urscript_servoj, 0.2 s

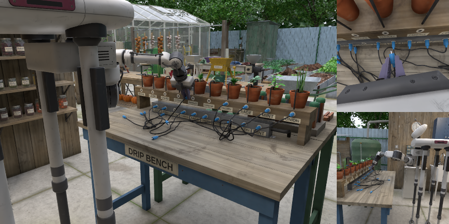R joints -63 106 86 117 -78 -75 -70, 779 45 162, 49 10 -86, 20 -98 -1, 12. Torso joints 606. Base. Camera -272 -782 438, 71 65 -26, 67 -74 -1
servoj([-1.1004, 1.8520, 1.5024, 2.0362, -1.3569, -1.3013, -1.2158])
rq_move(226)
set_torso([0.606])
set_base([0.000, 0.000, 0.0000])

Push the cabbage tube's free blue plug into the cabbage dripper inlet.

servoj([-1.0097, 1.8399, 1.5058, 2.0283, -1.3533, -1.2866, -1.1778])
rq_move(255)
set_base([0.000, 0.000, 0.0001])
